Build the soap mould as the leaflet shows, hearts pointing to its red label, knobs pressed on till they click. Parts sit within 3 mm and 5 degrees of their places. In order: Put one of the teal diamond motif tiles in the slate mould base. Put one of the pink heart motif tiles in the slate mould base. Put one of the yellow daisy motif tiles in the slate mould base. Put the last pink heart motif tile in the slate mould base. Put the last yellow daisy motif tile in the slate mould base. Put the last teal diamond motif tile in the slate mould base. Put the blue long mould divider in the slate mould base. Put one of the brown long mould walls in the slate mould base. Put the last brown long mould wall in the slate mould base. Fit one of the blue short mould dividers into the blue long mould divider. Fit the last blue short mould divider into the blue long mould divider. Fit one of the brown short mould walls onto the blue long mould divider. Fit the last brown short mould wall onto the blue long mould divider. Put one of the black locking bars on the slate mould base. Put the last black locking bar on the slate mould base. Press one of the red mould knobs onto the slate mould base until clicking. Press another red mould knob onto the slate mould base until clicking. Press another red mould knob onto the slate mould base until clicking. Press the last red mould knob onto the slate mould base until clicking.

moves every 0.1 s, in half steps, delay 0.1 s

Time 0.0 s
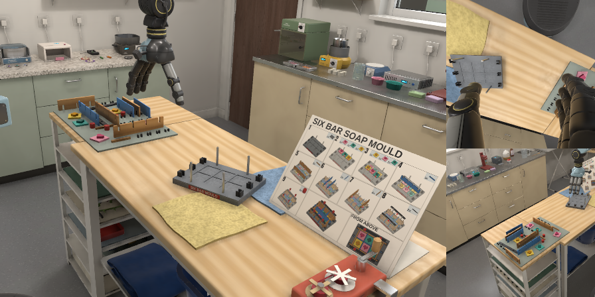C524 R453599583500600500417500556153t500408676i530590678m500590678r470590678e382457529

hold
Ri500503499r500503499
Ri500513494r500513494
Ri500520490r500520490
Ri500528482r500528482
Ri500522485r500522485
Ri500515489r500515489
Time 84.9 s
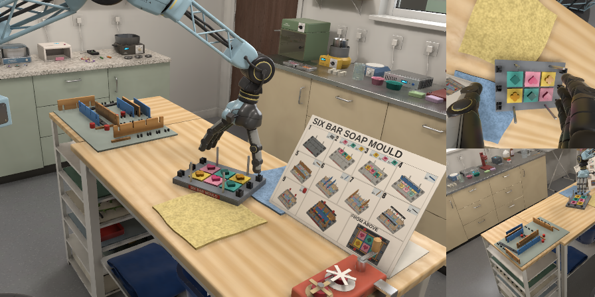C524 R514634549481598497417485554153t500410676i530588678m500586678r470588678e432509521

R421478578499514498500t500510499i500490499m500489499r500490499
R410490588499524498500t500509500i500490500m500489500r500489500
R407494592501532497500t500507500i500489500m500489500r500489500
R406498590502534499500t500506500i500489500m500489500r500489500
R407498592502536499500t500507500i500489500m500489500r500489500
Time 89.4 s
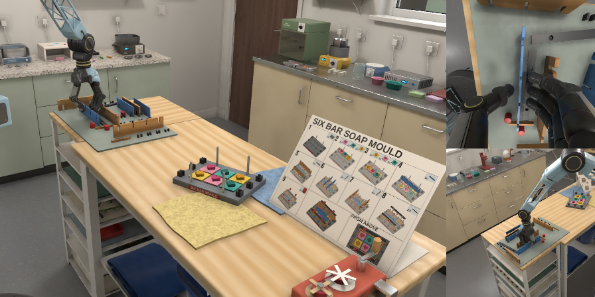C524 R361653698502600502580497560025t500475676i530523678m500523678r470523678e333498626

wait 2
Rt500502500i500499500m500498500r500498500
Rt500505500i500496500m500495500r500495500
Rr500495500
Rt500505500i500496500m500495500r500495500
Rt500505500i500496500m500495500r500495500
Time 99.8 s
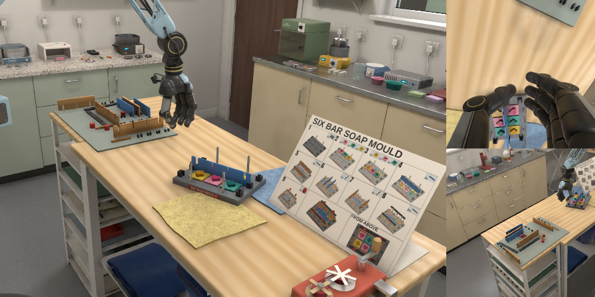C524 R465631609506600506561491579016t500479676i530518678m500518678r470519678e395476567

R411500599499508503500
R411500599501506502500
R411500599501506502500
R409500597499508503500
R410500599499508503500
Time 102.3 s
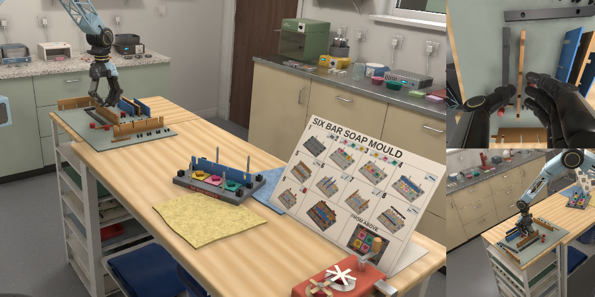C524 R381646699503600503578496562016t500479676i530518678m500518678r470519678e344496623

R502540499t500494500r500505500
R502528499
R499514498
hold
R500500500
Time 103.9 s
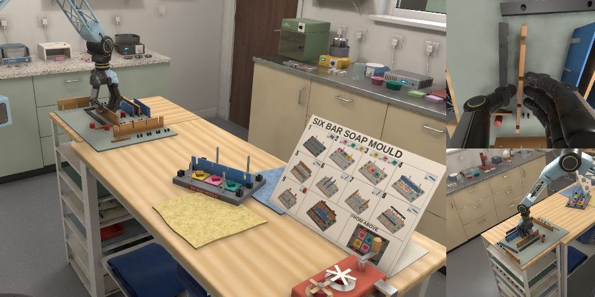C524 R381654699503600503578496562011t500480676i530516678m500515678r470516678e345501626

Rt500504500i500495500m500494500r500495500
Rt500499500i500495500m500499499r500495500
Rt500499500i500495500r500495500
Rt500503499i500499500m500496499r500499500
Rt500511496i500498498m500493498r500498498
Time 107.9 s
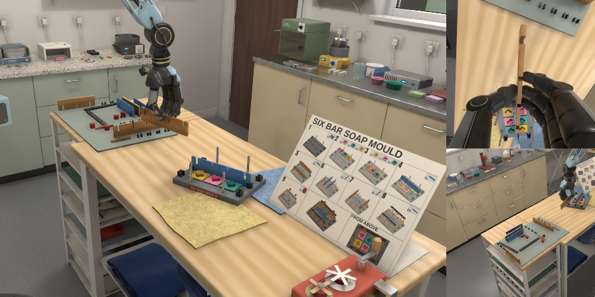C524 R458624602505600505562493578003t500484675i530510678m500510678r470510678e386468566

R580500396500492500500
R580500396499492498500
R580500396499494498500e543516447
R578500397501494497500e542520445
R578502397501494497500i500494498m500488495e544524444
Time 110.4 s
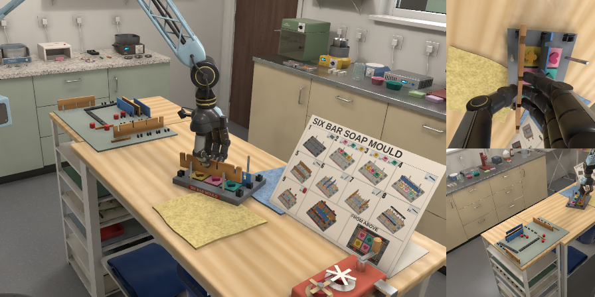C524 R498641551510599504554492584003t500484675i530510678m500510678r470510678e415486539

R498526501
R497520503
R495514504
R496514501
R498518501501498504500
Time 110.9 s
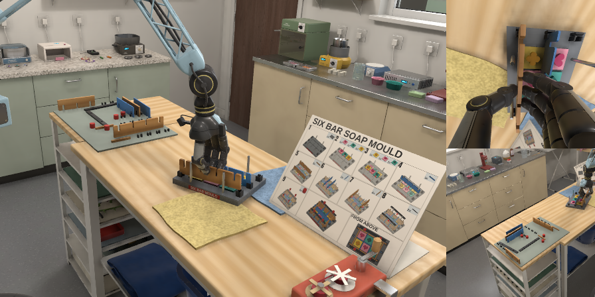C524 R498646551511599503554491584003t500484675i530510678m500510678r470510678e418489539

R502522499505498507500
R504520499507500508500
R501510497
R500502500
hold
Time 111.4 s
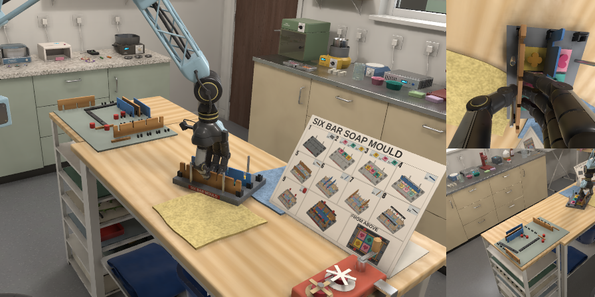C524 R498650551506600506553491584002t500484675i530510678m500510678r470510678e421493536

hold
R500502500501500502500t500510496i500495498m500490496r500496498
Rt500503499i500498500m500496499r500499500
Rt500499500i500501500m500501500r500501500
hold
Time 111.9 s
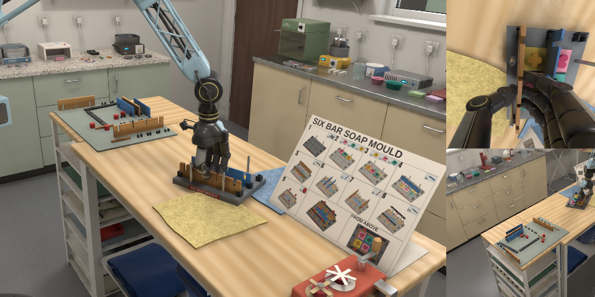C524 R498650551506600507554491584004t500483676i530511678m500510678r470510678e422493535

Rt500499500i500501500m500501500r500501500
Ri500501500m500501500r500501500
Rt500497500i500503500m500503500r500503500
Rt500493500i500509500m500509500r500509500
Rt500492500
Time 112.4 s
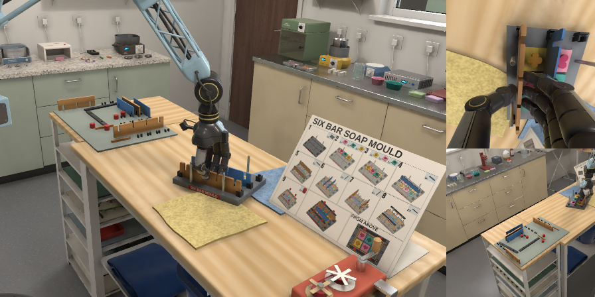C524 R498651551506600507554491584009t500481676i530513678m500513678r470513678e422493535

Rt500495500
Rt500499500
Rt500502500
R500496500e497496510
R500476500e488484508
R500450500
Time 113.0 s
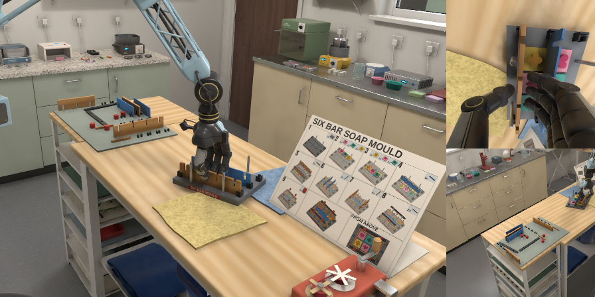C524 R498650551506600507554491584021t500476676i530521678m500520679r470520678e422493536

R498428501
R494418508
R477432538498494501500
R457456570498488501500
R440478595498480501500
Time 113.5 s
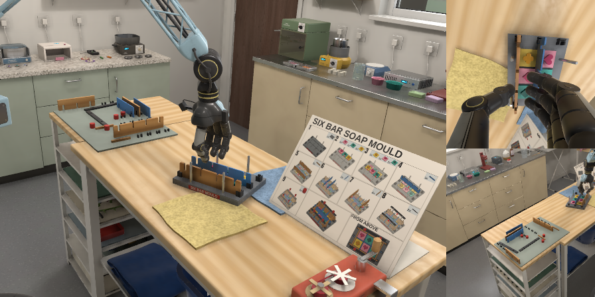C524 R497634553506600507552491585020t500477676i530521678m500520679r470520678e413483537

R434488603499470503500
R429496607499466503500
R430498609499464503500
R430500609499464503500
R429500607499464503500
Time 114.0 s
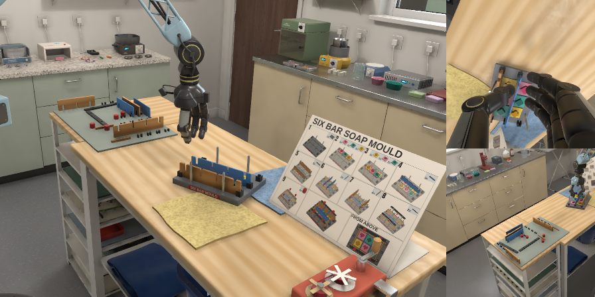C524 R479630580504600507529493595020t500477676i530521678m500520679r470520678e404477548

R430500609500464500500
R430500609500464500500
R430500609499464503500
R431500607499466503500
R429500607500466500500
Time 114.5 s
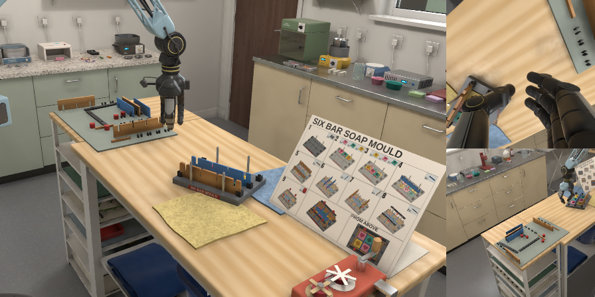C524 R460630608501600506496494600020t500477676i530521678m500520679r470520678e398475560

R429498607500464500500
R430498609498464501500
R432502608498464501500
R430504609500464500500
R429508607500466500500
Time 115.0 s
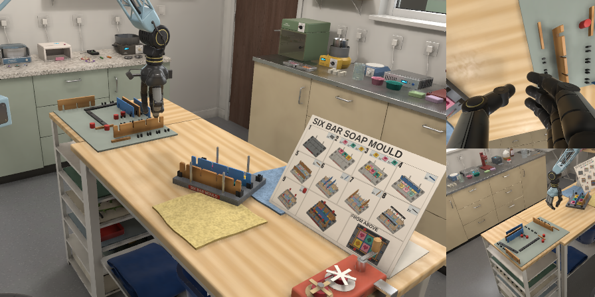C524 R441630637499600504464496593020t500477676i530521678m500520679r470520678e392477574

R434520601500466500500
R439536593498470501500
R455552571500478500500
R470560547502486499500
R484552522502494499500
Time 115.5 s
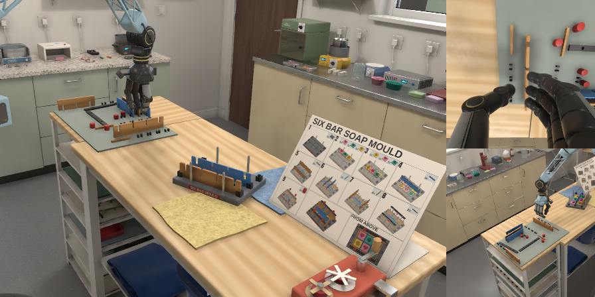C524 R425638662498600502440497580020t500477676i530521678m500520679r470520678e390486589

R494536508
R498518501
hold
hold
hold
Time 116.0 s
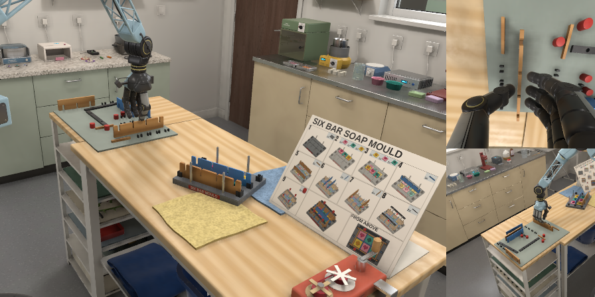C524 R423646665498600503438497578020t500477676i530521678m500520679r470520678e391492594

R502518499500498500500t500499500i500501500m500502500r500502500
R504536499t500496500i500504500m500504500r500504500
R502542499501498502500
R500530500
R499514498
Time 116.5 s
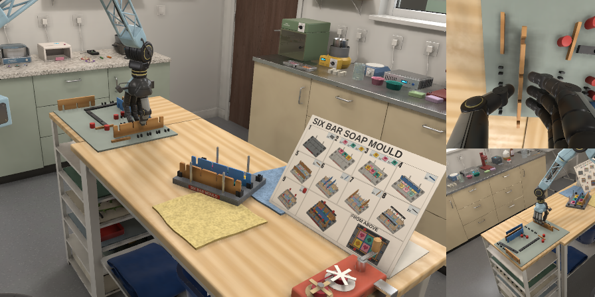C524 R423652665497600503437496577026t500475676i530523678m500523679r470523678e393495595

hold
R500500500
hold
Rt500502500i500497500m500497500r500498500
Rt500505500i500494500m500494500r500494500
hold
Rt500505500i500494500m500494500r500494500
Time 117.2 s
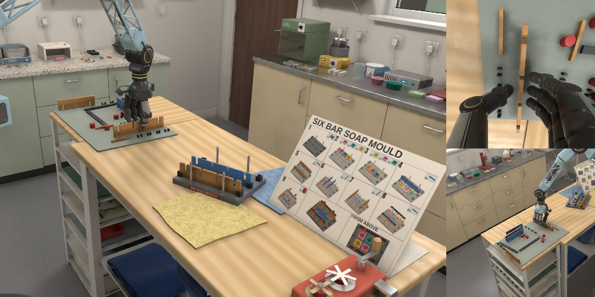C524 R423654665497600503436496577024t500475676i530522678m500522679r470523678e394497596

Rt500505500i500494500m500494500r500494500
Rt500505500i500494500m500494500r500494500
Rt500505500i500494499m500493499r500494499
Rt500505500i500494499m500493499r500494499
Rt500505500i500494500m500494500r500495500
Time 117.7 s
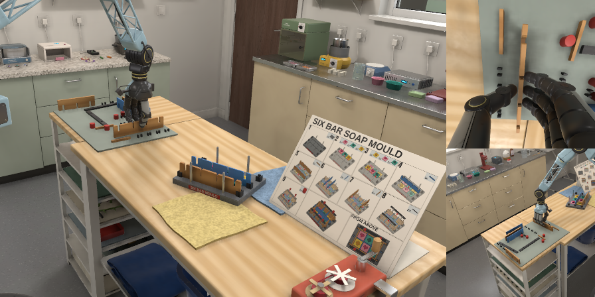C524 R423654665497600503437496577009t500482676i530514678m500513679r470514678e394497596

Rt500500499m500499500r500496500
Rt500504499i500499500m500498499r500499500
Rt500510496i500497498m500495497r500497498
Rt500516493i500495496m500493496r500495497
Rt500516493i500493496m500492496r500494497
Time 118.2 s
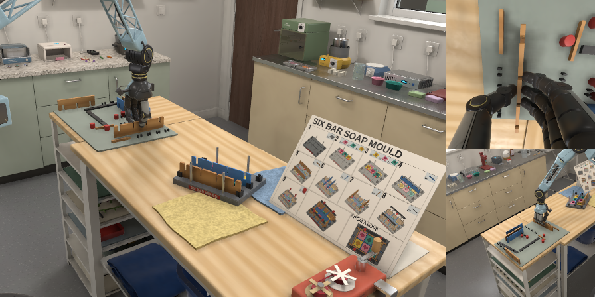C524 R423654665497600503437496577005t500483676i530511679m500511678r470510678e394497596

R500498500i500492497m500491497r500493497
R500484500i500492497r500492497
R500468500
R500452500m500491496
R500444500
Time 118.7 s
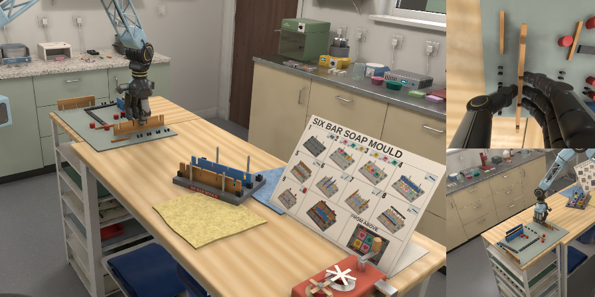C524 R423651665497600503437496577003t500485675i530511678m500510678r470510678e393495595

R500444500e478466486
R500456500e482474489
R501476502e492488494
Re499496496
hold
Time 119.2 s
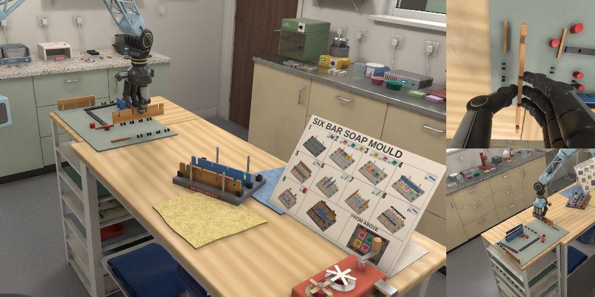C524 R423639665497600503436496577003t500485675i530511678m500510678r470510678e389488591

hold
R504472494500502500500
R514446487500506500500
R537432466500514500500
R557440444500522500500
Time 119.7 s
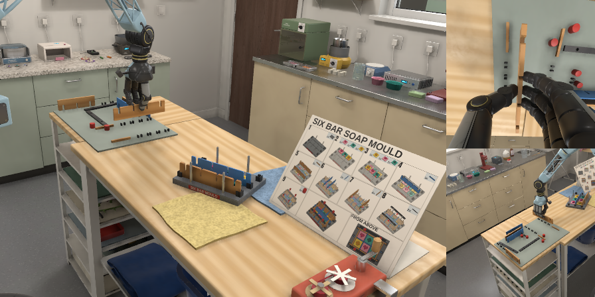C524 R425634663497600503438496578003t500485675i530511678m500510678r470510678e388484588

R576458427500530500500
R583474416500534500500
R588490412500536500500
R591496413500538500500
R591500413500538500500
